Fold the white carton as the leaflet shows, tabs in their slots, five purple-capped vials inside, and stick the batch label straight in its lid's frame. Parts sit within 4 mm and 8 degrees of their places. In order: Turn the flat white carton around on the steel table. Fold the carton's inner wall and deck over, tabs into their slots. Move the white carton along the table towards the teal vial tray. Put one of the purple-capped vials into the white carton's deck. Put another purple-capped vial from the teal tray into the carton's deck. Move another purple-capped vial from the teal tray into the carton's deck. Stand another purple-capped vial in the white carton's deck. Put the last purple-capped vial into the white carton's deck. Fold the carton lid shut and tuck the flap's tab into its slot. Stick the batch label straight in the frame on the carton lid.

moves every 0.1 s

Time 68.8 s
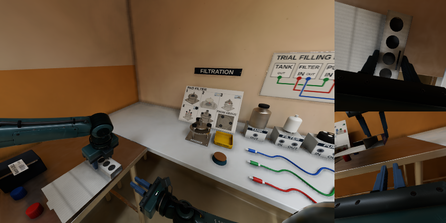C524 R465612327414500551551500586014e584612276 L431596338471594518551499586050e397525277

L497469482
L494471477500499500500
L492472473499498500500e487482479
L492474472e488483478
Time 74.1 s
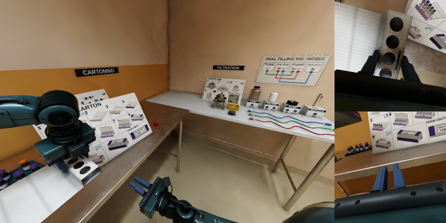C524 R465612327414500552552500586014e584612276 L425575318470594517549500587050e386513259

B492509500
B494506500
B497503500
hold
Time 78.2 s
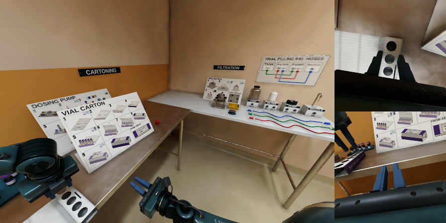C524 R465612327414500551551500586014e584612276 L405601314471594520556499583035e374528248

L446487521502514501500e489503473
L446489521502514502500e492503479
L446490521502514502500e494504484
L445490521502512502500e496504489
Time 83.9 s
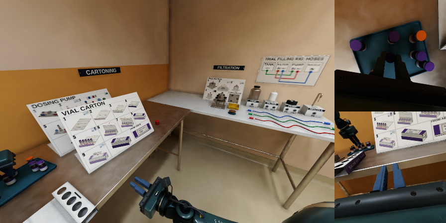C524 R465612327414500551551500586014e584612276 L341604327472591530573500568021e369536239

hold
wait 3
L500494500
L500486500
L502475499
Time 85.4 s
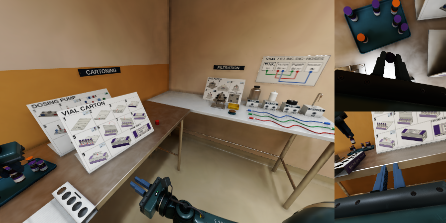C524 R465612327414500551551500586014e584612276 L370588319474591532577500563021e367530229

L550501485500503500500
L551501485500503500500
L550500486499503499500
L550500486499503499500e504490511
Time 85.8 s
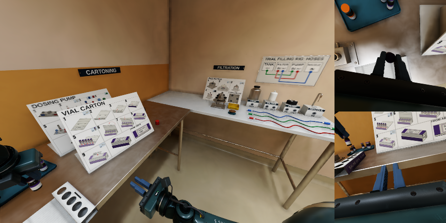C524 R465612327414500551551500586014e584612276 L392588312476591533580500560021e368529229

L551501486500503500500
L550501486500503500500
L550501486499503499500
L550501486499503499500
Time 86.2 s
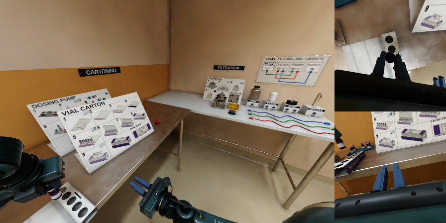C524 R465612327414500552552500586014e584612276 L414588306477591534583500556021e371525237

L548502486500503500500e515486530
L542504488500503500500e516486529
L534507490e515490526
L522508493
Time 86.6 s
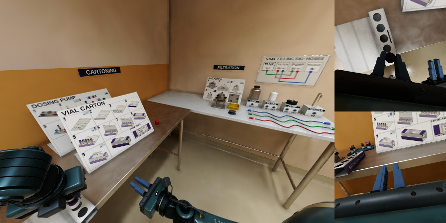C524 R465612327414500551551500586014e584612276 L431590301478591534584500554021e377519250

L512507497
L505504499
hold
hold
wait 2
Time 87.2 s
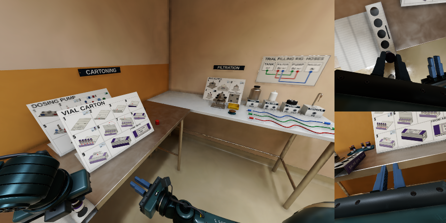C524 R465611327414500551551500586014e584612277 L433591300478591534584500554021e379519253

L500502500
L500505500
L500506500
L500505501
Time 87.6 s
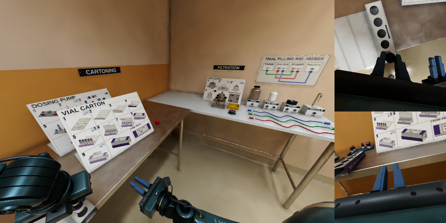C524 R465611327414500551551500586014e584612277 L433593300478591534584500554021e379520254

L500505500
L500505500
L500506500
L499506500
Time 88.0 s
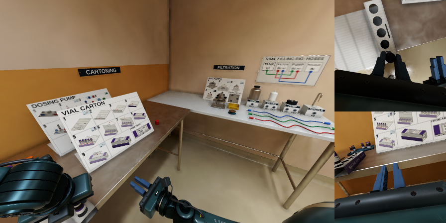C524 R465611327414500551551500586014e584612277 L433595300478591534584500554021e379521255

L499505500
L500505500
L500505500
L500505500
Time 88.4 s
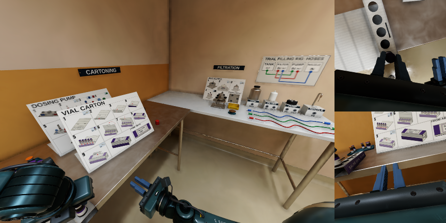C524 R465611327414500551551500586014e584612277 L433598300478591534584500554021e379522255

L500505500
L500505500
L500505500
L500506500
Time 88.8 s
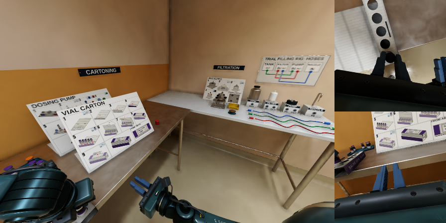C524 R465611327414500551551500586014e584612277 L433600300478591534584500554021e379524256

L500506500
L500505500
L500505500
L500505500
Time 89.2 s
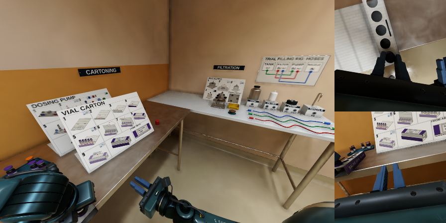C524 R465611327414500551551500586014e584612277 L433602300478591534584500554021e379525257

L500505501
L500504500
hold
hold
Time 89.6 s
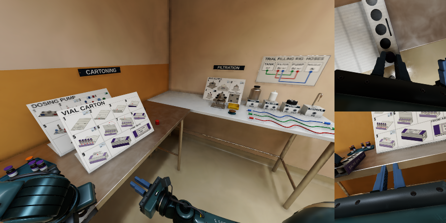C524 R465611327414500551551500586014e584612277 L433604300478591534584500554021e379526258

hold
L500500500500501500510
hold
hold
hold
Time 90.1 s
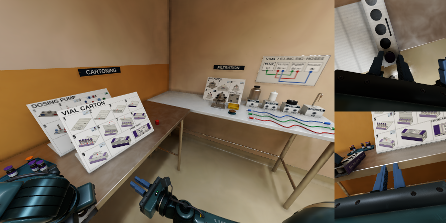C524 R465611327414500551551500586014e584612277 L433604300478591534585500553031e379526258

L500497500
L500492500
L498487501500499500500
L494482504500498500500
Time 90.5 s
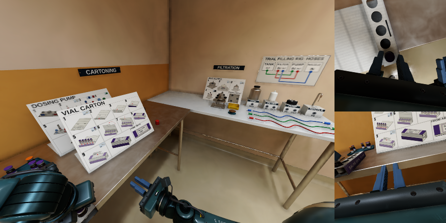C524 R465611327414500551551500586014e584612277 L433601300478591534585500553031e379524256

L485482509500496500503
L474487514500493500500
L465493520500491500500e492499484
L459497524500490500500
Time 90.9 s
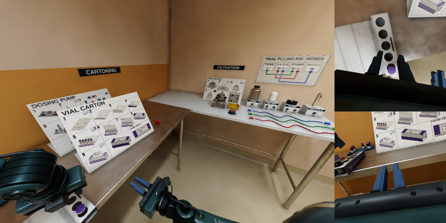C524 R465612327414500551551500586014e584612276 L423595306475591532579500561034e376523250

L455499526500488500500
L454501526500488500500
L454501526500488500500
L455500525501488500500
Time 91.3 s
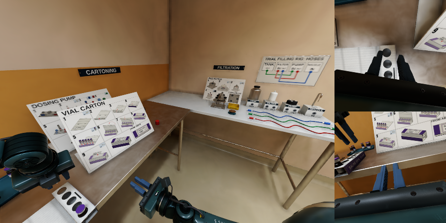C524 R465612327414500551552500586014e584612276 L403595318470592527567500574034e373526247

L455500525501488500500e501503504
L455500526500489501500e503501508
L455500527500489501500e505502512
L455500526500488500500e506504515
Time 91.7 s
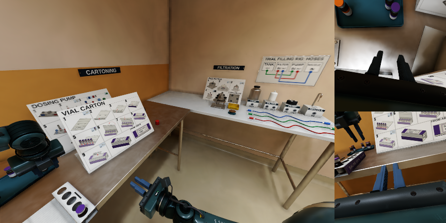C524 R465612327414500552552500586014e584612276 L383595329466592521553500585034e375527250

L457500525501488500500e507505517
L460500524501489500500e508506518
L467500520500492501500e509505518
L477500514500494501500
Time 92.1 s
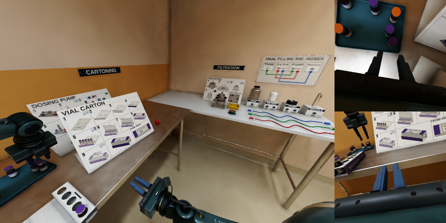C524 R465612327414500552552500586014e584612276 L366596339463592515539500592034e378529257

L487499508
L495499503501499500500
L500500501
hold
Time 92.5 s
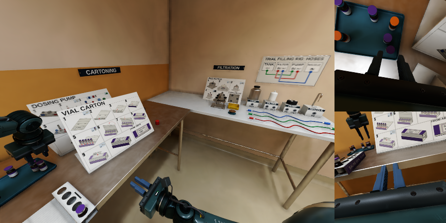C524 R465612327414500551551500586014e584612276 L362596341462591515536500593034e379530259

hold
hold
L497502501500500500496
L493506502
L491511503
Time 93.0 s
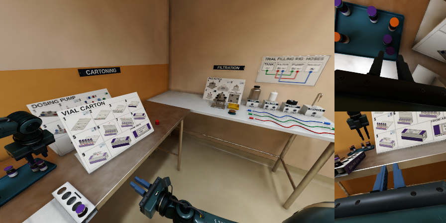C524 R465612327414500551551500586014e584612276 L361597341462591515536500593030e379531260

L491513504
L493513503
L497512501
L499509500
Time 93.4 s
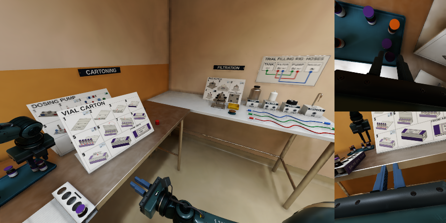C524 R465612327414500551551500586014e584612276 L358602342462591515536500593030e380534261

L499506500
hold
hold
L500500500500500500488
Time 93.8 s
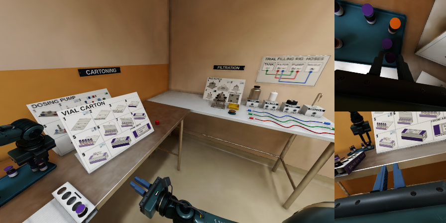C524 R465612327414500551551500586014e584612276 L358604342462591515536500593030e380535261

hold
hold
hold
hold
hold
